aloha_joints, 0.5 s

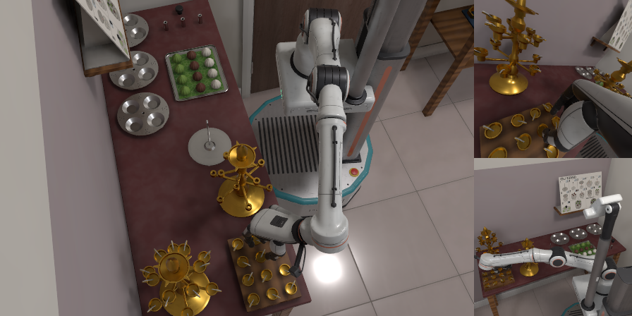R joints -81 64 35 -77 117 86, 322 699 91, 13 11 -99, 77 -64 3, 20, tips 22 37 176, 22 96 178, 9 62 105, -14 57 94, -31 55 84. Torso joints 453. Base. Camera 413 1077 1358, -3 -47 -88, -100 7 0
[-1.420, 1.108, 0.614, -1.337, 2.040, 1.508, 0.15, 0.022, 0.037, 0.176, 0.022, 0.096, 0.178, 0.009, 0.062, 0.105, -0.014, 0.057, 0.094, -0.031, 0.055, 0.084, 0.453, 0.000, 0.000, 0.000]

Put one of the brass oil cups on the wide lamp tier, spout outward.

[-1.431, 1.136, 0.628, -1.310, 1.990, 1.588, 0.15, 0.021, 0.038, 0.176, 0.021, 0.096, 0.178, 0.009, 0.062, 0.106, -0.014, 0.057, 0.093, -0.030, 0.055, 0.085, 0.453, 0.000, 0.000, 0.000]
